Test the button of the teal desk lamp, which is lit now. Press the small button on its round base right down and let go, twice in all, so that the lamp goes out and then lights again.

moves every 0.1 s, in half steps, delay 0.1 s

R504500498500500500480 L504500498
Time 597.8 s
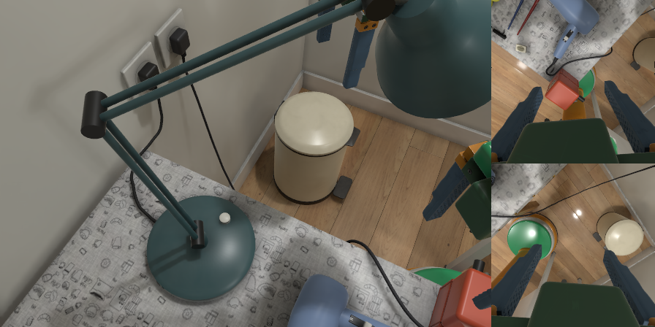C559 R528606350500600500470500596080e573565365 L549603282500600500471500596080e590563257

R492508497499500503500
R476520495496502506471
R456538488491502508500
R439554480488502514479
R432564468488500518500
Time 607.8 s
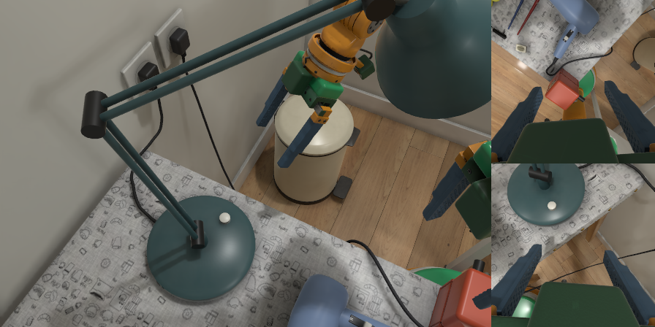C559 R506639340453585475464508593080e577586383 L549603282500600500471500596080e590563257

done
